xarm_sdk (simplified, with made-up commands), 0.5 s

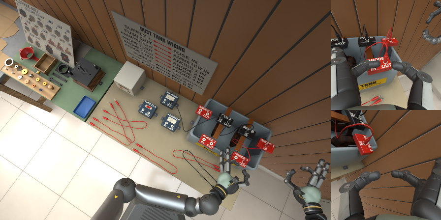R 756 -331 1082, 82 39 -42, 55 -35 76, 23, tips 0 -21 129, 23 103 129, 0 19 130, -23 102 129. L 649 -136 1044, 90 -32 -31, -33 -94 3, 23, tips 0 21 129, 23 -97 134, 0 -19 131, -23 -102 129. Base. Camera 487 158 1969, 23 14 -96, 51 -86 -1
right.set_servo_cartesian([755.9, -331.2, 1081.9, 118.7, -30.0, 100.3])
right.set_gripper_position(153)
right.move_thumb(0.0, -21.1, 128.7)
right.move_index(23.0, 103.1, 128.5)
right.move_middle(0.0, 19.3, 130.3)
right.move_ring(-23.0, 102.2, 129.4)
left.set_servo_cartesian([648.8, -136.2, 1044.4, 175.3, -72.0, -14.6])
left.set_gripper_position(153)
left.move_thumb(0.0, 21.1, 129.1)
left.move_index(23.0, -97.2, 134.0)
left.move_middle(0.0, -19.3, 130.8)
left.move_ring(-23.0, -102.2, 129.1)
base.move(0.0, 0.0, 0.0)

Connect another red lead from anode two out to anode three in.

right.set_servo_cartesian([756.1, -331.1, 1080.9, 114.9, -9.6, 104.9])
right.set_gripper_position(155)
right.move_thumb(0.0, -21.6, 128.7)
right.move_index(23.0, 103.6, 128.9)
right.move_middle(0.0, 19.4, 130.2)
right.move_ring(-23.0, 102.5, 129.2)
left.set_servo_cartesian([630.0, -128.0, 1088.7, 213.5, -61.4, -54.5])
left.set_gripper_position(150)
left.move_thumb(0.0, 20.8, 129.0)
left.move_index(23.0, -103.5, 128.2)
left.move_middle(0.0, -19.2, 130.9)
left.move_ring(-23.0, -102.3, 129.0)
base.move(0.0, 0.1, 0.0)
